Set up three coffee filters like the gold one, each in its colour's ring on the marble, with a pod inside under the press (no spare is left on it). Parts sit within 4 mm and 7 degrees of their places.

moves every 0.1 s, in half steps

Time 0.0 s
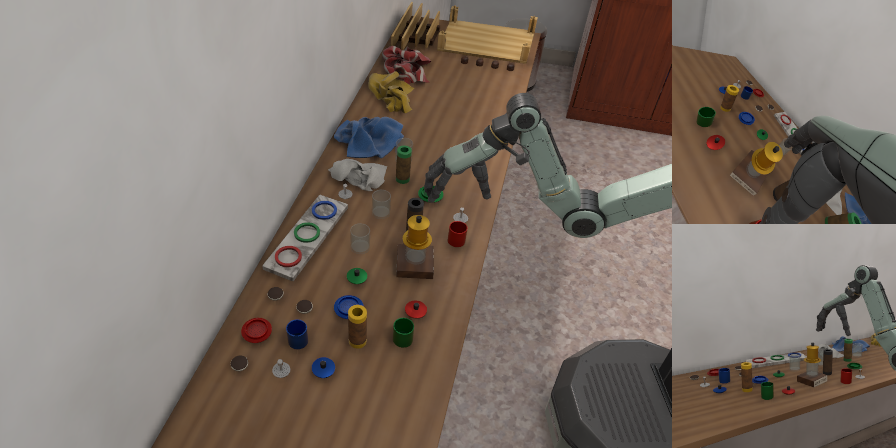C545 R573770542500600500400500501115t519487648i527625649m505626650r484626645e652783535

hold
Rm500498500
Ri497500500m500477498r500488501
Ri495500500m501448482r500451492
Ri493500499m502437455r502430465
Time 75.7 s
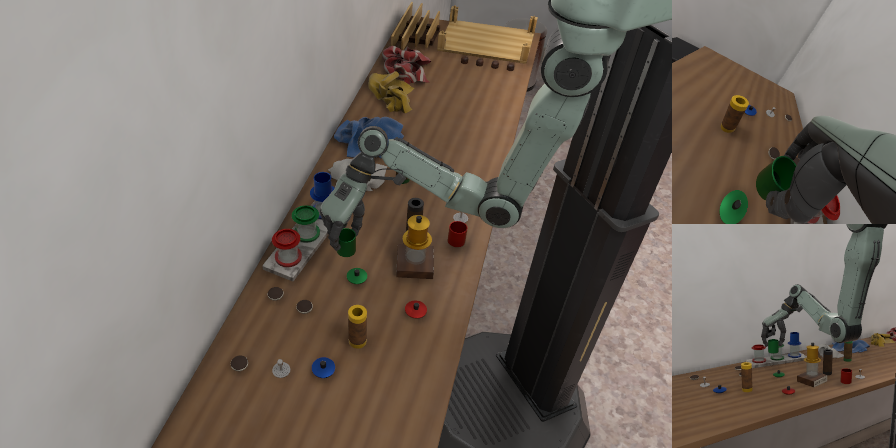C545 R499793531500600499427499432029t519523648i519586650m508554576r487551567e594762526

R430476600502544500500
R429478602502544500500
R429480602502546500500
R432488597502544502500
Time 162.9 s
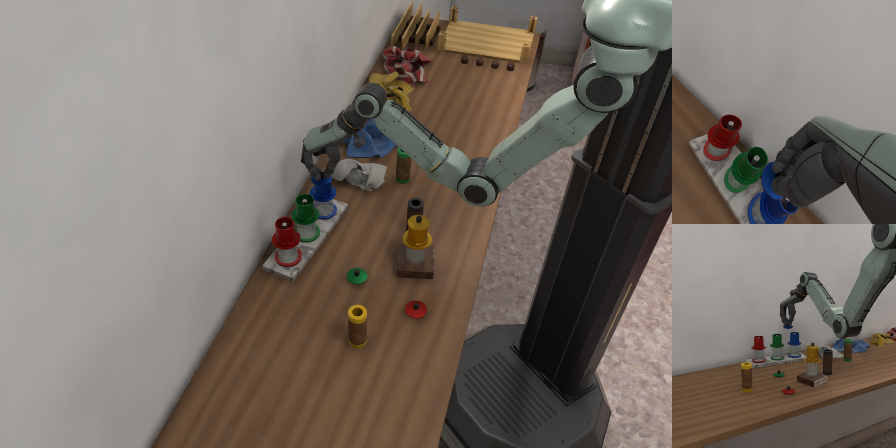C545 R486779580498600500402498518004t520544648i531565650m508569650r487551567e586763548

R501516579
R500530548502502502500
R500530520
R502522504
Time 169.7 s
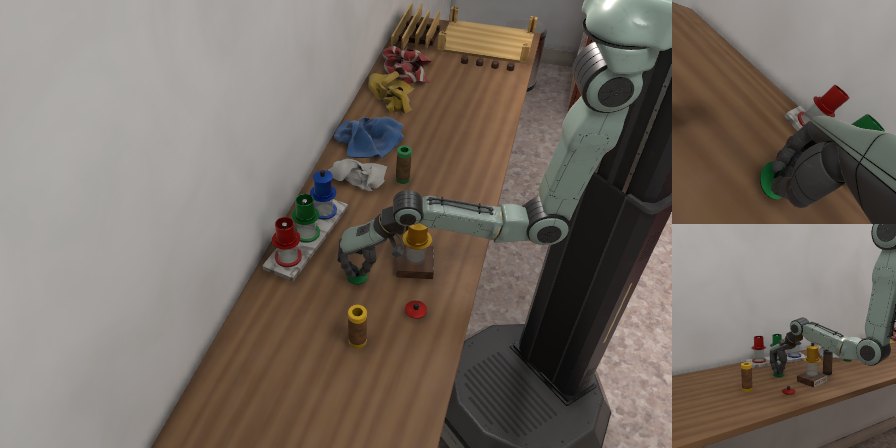C545 R509826530500600500402500518005t520542649i531567650m508566650r487548576e625778525

R500486500t500506498
R500468502r500500497
R495448507500500502500r500501497
R488434515
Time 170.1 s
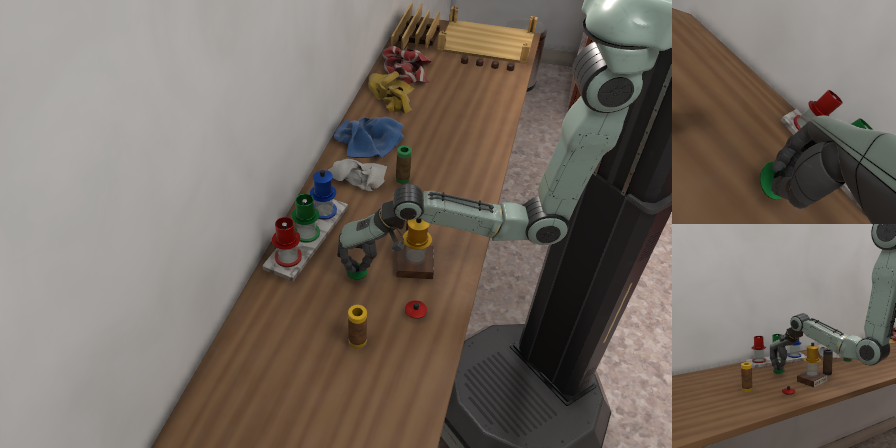C545 R508820531500600500402500518005t520542648i531567650m508566650r487549572e624778526

R475420527r500501497
R461414540t500507498
R451416553t500508497i499496498m500496498r500501498
R449424558502500500500
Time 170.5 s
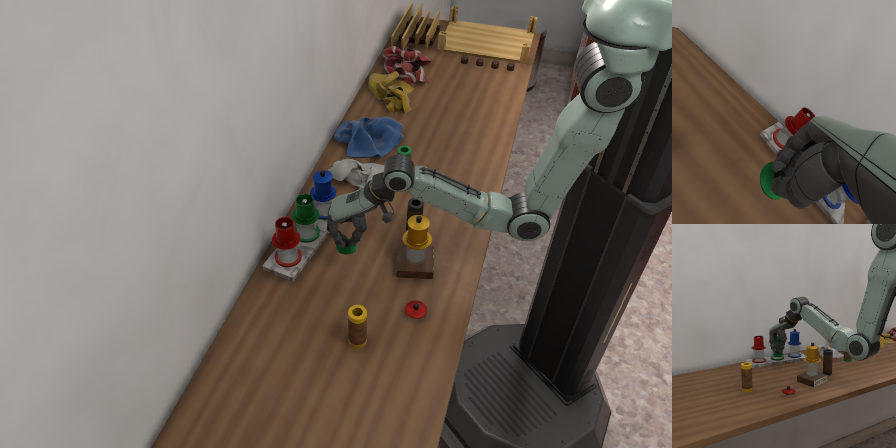C545 R502804537499600500402499518005t520542648i531567650m508566650r487550569e611776528

R446428562t500508498r500502499
R444432564
R440436567500500502500
R437442569t500509497i499495498m499495498
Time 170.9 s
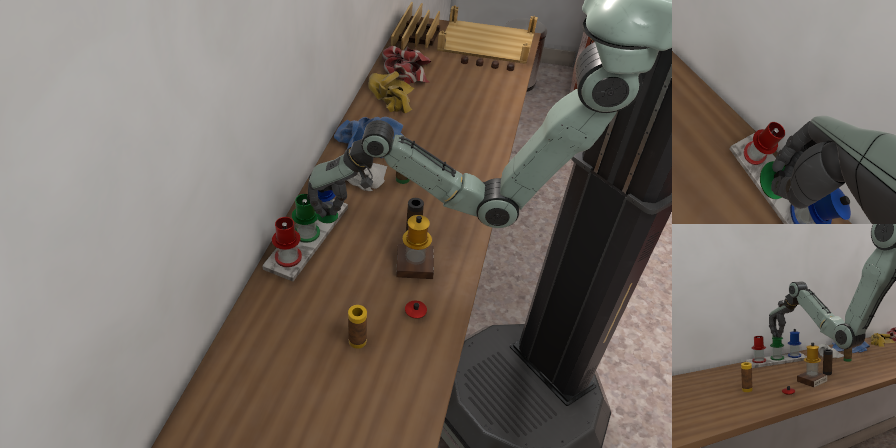C545 R488787553499600500402499518005t520542648i531567650m509566650r487552568e594770535

R435450571
R437464571
R453496555i499495499
R472524533502500502500
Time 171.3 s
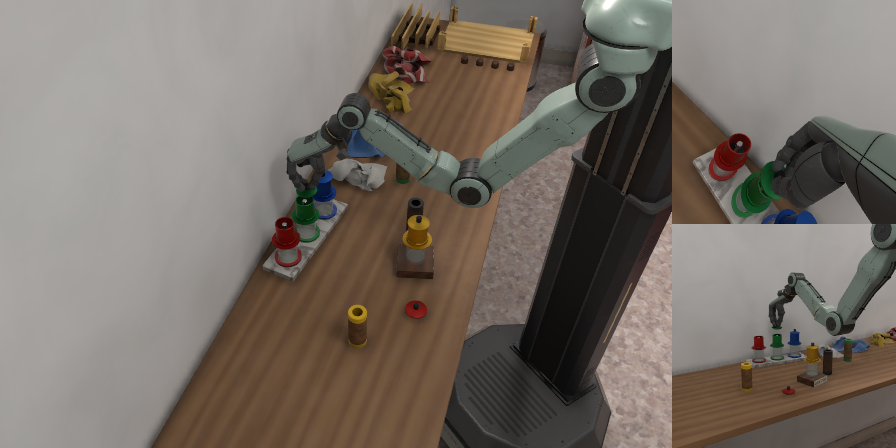C545 R475780568499600500402499518004t520543648i531567650m508565649r487552568e580761543

R488532513
R498524502
R502514498
R502506498502500502500
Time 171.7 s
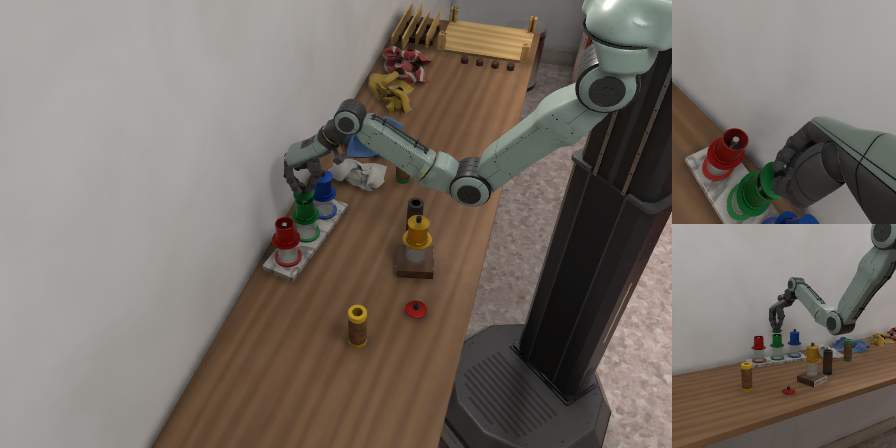C545 R474785569498600500402498518004t520543648i531567650m508565649r487552568e581761543

R500502500
R500502500500500502500
hold
hold
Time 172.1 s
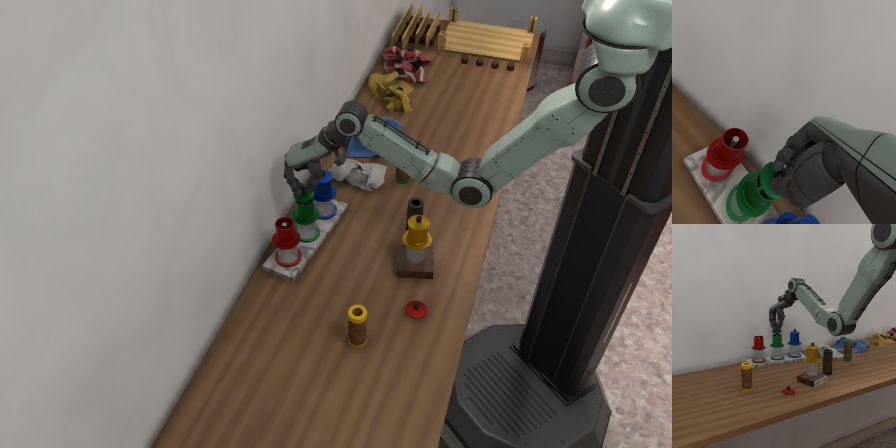C545 R474786569497600501402497518004t520543648i531567650m508565649r487552568e582762543

hold
R500504498
R500512498
R500516498
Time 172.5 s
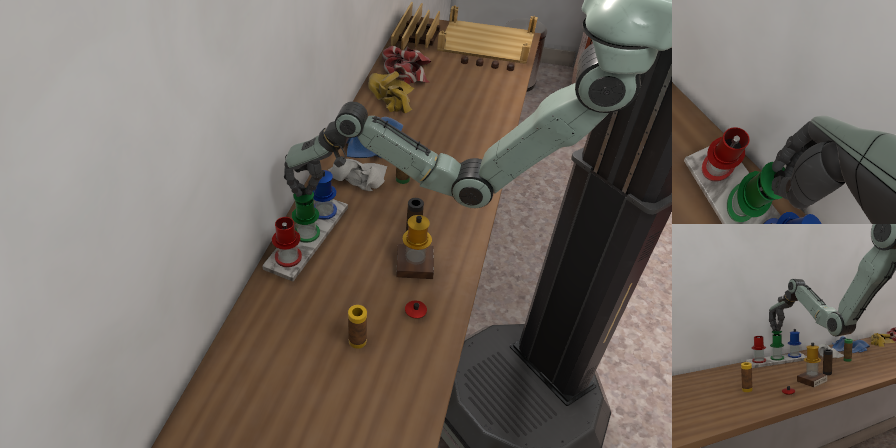C545 R474787569497600501402497518004t520543648i531567650m508565649r487552568e582762543

R500516500
R500512500
R500508500t499508498i499494498m500497499
hold
